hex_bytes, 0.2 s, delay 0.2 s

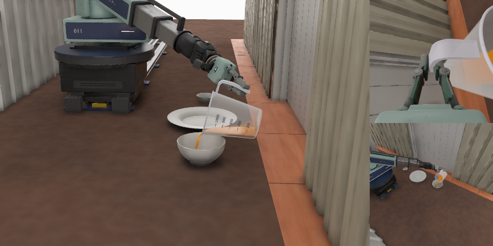R 165 317 1222, 47 28 -84, -44 90 5, 10. Base. Camera 554, 0 33 95, 100 0 0

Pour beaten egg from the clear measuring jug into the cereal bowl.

8047FA7F6822806819FF5800800800
